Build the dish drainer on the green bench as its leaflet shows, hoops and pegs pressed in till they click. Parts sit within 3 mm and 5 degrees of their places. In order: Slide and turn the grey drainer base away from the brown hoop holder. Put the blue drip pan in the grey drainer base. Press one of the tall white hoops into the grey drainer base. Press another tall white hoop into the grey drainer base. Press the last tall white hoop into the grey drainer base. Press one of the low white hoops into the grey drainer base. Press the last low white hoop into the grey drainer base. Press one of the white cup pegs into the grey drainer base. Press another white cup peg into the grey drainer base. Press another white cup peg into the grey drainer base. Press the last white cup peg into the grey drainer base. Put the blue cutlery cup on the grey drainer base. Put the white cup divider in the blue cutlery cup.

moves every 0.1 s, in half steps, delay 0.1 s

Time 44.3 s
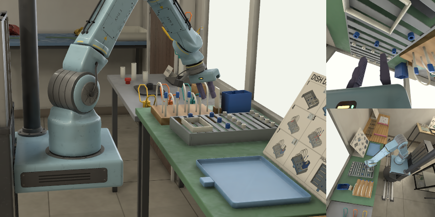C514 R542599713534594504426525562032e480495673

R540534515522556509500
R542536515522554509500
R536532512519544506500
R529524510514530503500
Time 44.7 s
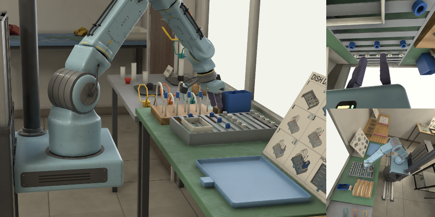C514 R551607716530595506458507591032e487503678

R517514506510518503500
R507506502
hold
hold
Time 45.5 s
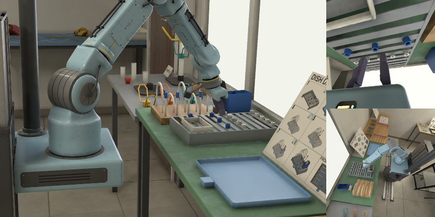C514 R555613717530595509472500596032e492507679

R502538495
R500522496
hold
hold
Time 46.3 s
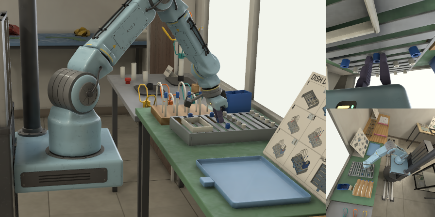C514 R556620716530595509473500596016e495511682

hold
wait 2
R501492497
R501486497
R501480497
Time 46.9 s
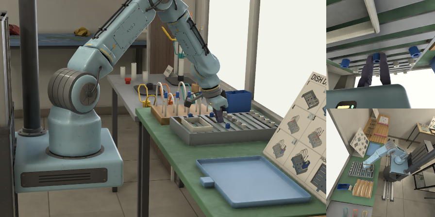C514 R556620716530595508473500596016e494511682

R502474499
hold
R498484501
R496480500
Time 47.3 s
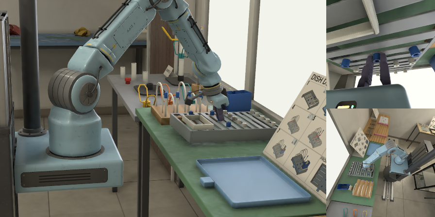C514 R556618716529595509473499596016e495510680

hold
hold
R494490485497492499500
R488490468499486498500
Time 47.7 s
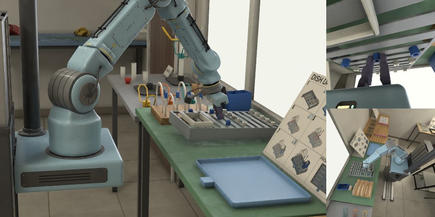C514 R556617716529595509473499596016e494509680

R484488451499480498500
R481490443497476499500
R480490441497474499500
R479490444500474500500
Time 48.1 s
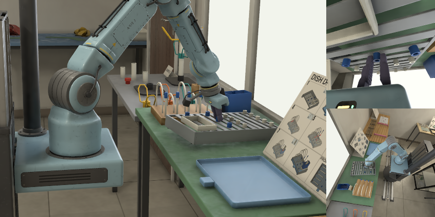C514 R553616707528595513460500591016e496504672

R478490453500472500500
R481490460499470498500
R483490472499470498500
R486490480500470500500
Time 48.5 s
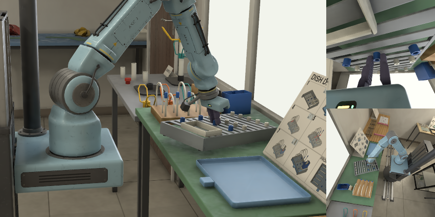C514 R549616696525595518441500581016e500500660

R487490483500470500500
R486490486499468498500
R487490488499468498500
R488490490500470500500
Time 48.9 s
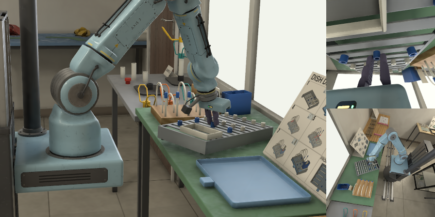C514 R546616693520595523424500565015e504499650

R489490487500470500500
R487490488501468497500
R488490490501466497500
R488492491502468499500
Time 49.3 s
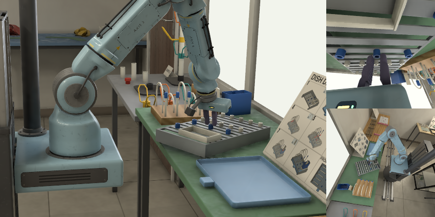C514 R543616690514595527411500545015e508500642

R490506495501468502500
R494512496501468502500
R495506498501468502500
R495500498500470500500
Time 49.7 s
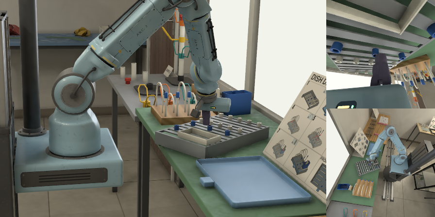C514 R542616689507595530402500522000e512503633

R496504501500470500500
R497502503500470500500
R500502504500470500500
R500502504500470500500
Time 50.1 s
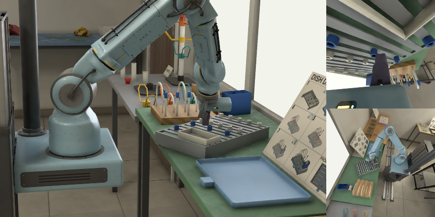C514 R541617689500595531400500499000e517506627

R499504503501474502500
R501508502500482500500
R501518502500490500500
R501526502
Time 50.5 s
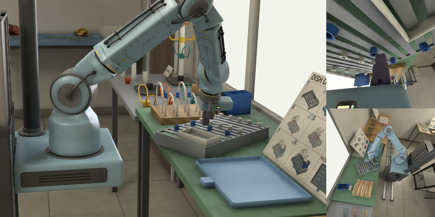C514 R541617690494595530402500480000e520510624

R501528502
hold
hold
R501506504
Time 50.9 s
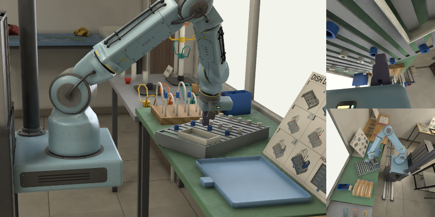C514 R541617690494595531402501478000e520510623

R501484504499502503540
R501468502501512502540
R499462498500524500540
R501468497498540501540
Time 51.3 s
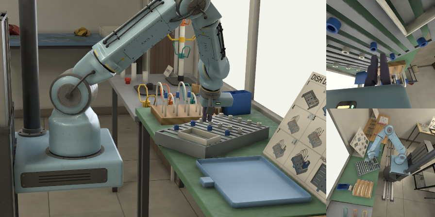C514 R541614690494595531402500482006e518508623

R500472496499554503540
R501476491501560502539
R501480487498562501500
R501484487498564501500
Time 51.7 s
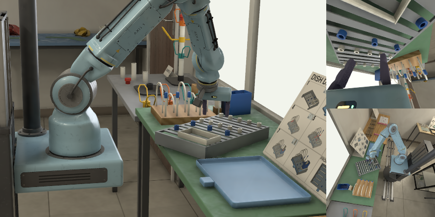C514 R541607688507595530403499524069e509499627

R501488485498564501500
R501492480498564501500
R499494479498562501500
R499496479498562501500
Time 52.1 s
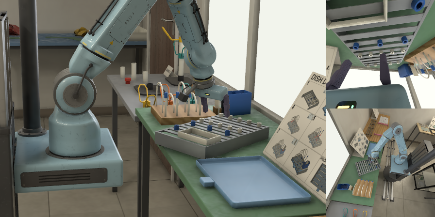C514 R541604685519595523426499567072e498491638

R500498477498564501500
R498502477498562501500
R498504477498562501500
R499504479498564501500
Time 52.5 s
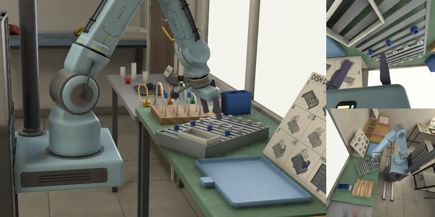C514 R541604680527596511465499594072e488488649

R499506479498564501500
R498510477498564501500
R497514480498562501500
R496518482499562503500
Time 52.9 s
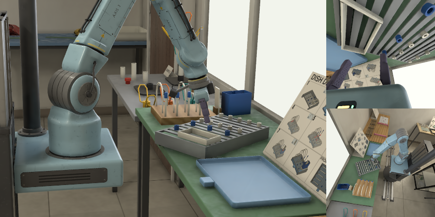C514 R540605675528596497513499599072e482490661

R496520484499564503500
R498522488498560501500
R497524491498556501500
R498522494500544500500
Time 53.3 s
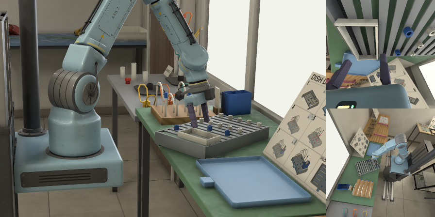C514 R539610672523596485557500582072e480495672

R499516496500530500500
R499508498
R500502500500504500500
hold
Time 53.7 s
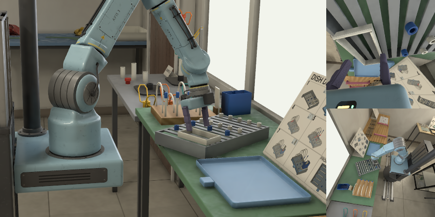C514 R539613671519596481571500570072e480499678

hold
R500510500
R499520498
R499524498
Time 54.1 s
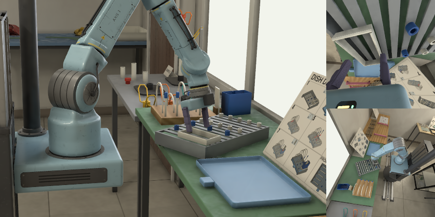C514 R539614671520596481571500570072e481499678

R498522501
R498522501
R499522498
hold
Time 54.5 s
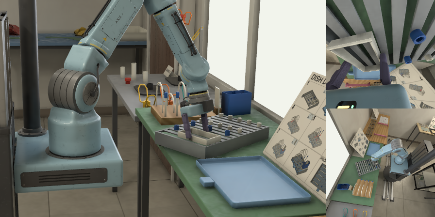C514 R539619671520596480571500570072e483502680

R497504499
hold
R498500501500500500460
R498500501500500500460
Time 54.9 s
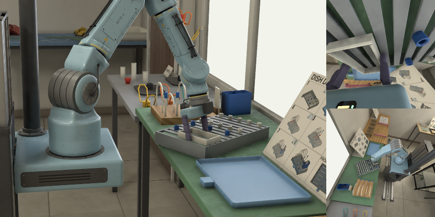C514 R539620671520596481571500570072e484503680

R497500499498500501460
R497500499498500501490
R497500499501500502490
R497500499501500502490
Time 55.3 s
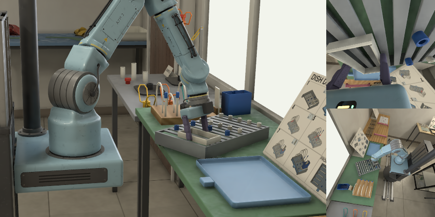C514 R539620671520596480571500570069e484503681

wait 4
R502500499498494501500
R504500499498488501500
R509500497500478500500
R514500497500470500500
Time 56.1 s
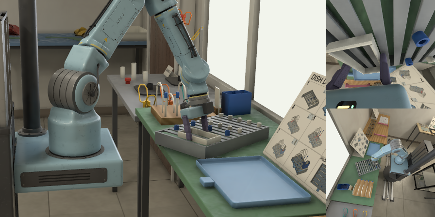C514 R539620671520596481571500571069e485503680

R518500498499466498500
R519500499499466498500
R520500501501464497500
R520500503501462497500
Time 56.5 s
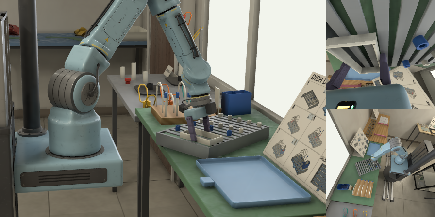C514 R541620670521596483559501581072e487502677

R521500505501460497500
R518498504503458497500
R517498505503456497500
R519498506503454497500
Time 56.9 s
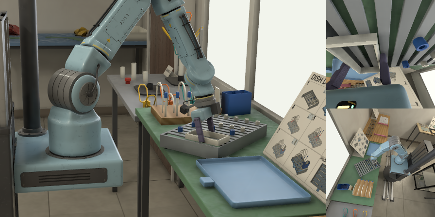C514 R545620670523596486546502589072e490502674

R517498506503458497500
R514498508504458499500
R514498510504460499500
R515498512504460499500
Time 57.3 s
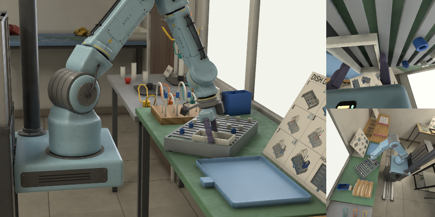C514 R548620670526596491529501596072e494501669

R513498512504462499500
R511498513504460499500
R512498515502460499500
R512498515504462500500
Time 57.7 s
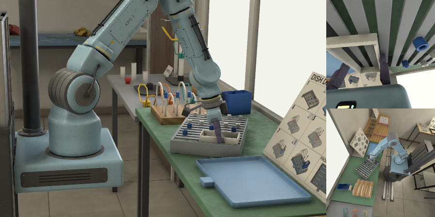C514 R551620672528596497507501600072e497501665

R509498514504464499500
R507498514504466499500
R504498511503472501500
R503498508503478501500
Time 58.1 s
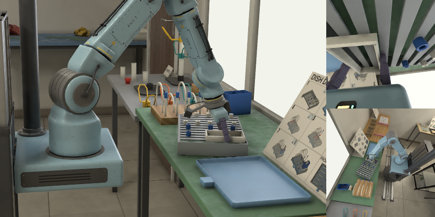C514 R554620675528596502488501599072e500501661

R501498504503484501500
R499498503
hold
hold
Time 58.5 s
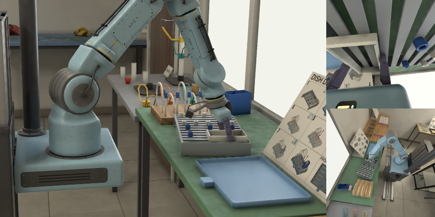C514 R554620676527596503482502598072e501501660

hold
R499498503504486500500
R497498503503480501500
R498498505503472501500
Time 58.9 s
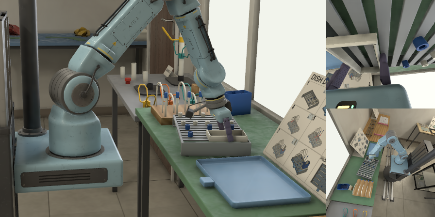C514 R554620676527596504481501598072e502501659

R498498505502468499500
R499498503504472499500
R499498503503476501514
R499498503503484501500
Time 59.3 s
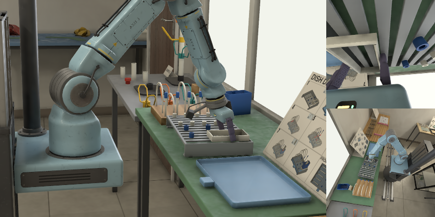C514 R554620676527596507470501595072e503501656

R501498502503494501500
R502498499503506501500
R504498500503514501500
R504498500503514501500
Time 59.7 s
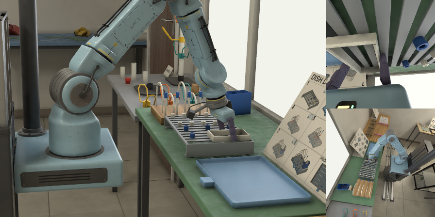C514 R555620677527596507470501595072e503501656

R504498499503510501500
R501484497500506500500
R499466498500502500486
R494454500
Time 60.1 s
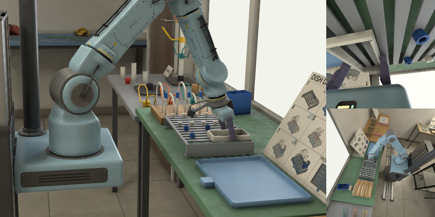C514 R556619677527596506478500597072e502501657

R485450501
R460456508
R434466511
R414480515499500498500
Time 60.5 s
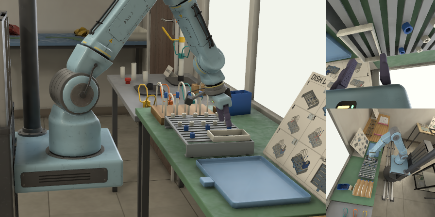C514 R551609677527596506478500598058e495494653

R402494517
R395502517
R397508516500500500500
R411520513
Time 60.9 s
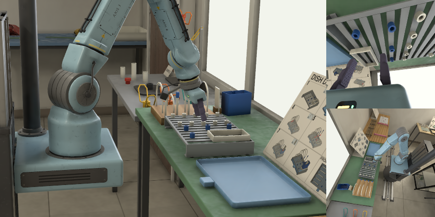C514 R531606681528596506478500598058e480488659

R431532510
R458540507500500500500
R478538504
R492524501
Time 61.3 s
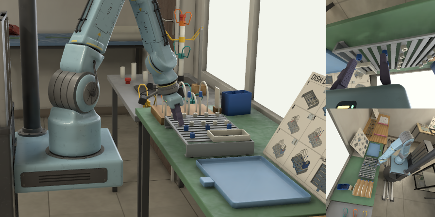C514 R516612684528596506478500598058e471489668

R497508499
hold
hold
hold
B500495500
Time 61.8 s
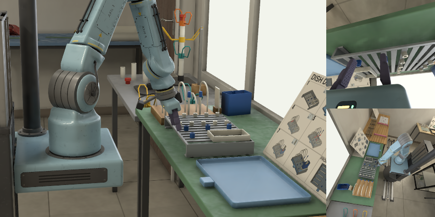C514 R514616684528596506478500598058e472491671

B500485500
B500474500
B500464500
B500456500
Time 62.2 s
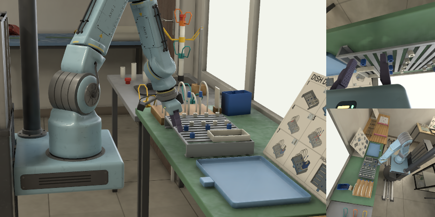C514 R516616678528596506478500598058e473491666

B500448500
R500500500 B500442500
B500439500
B500436501
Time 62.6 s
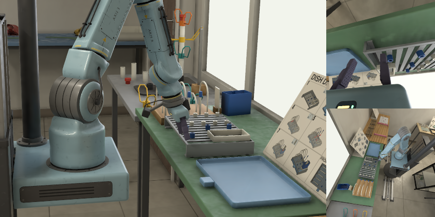C514 R520616660528596506478500598058e478491644

B500435501
B500436500
B500440500
B500445500
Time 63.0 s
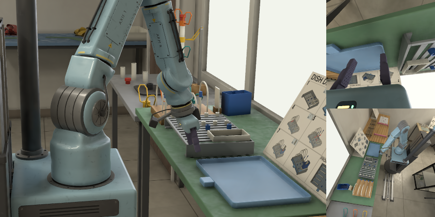C514 R526616633528596507478500597058e484491617

B500450500
B500458500
B500467500
B499477500
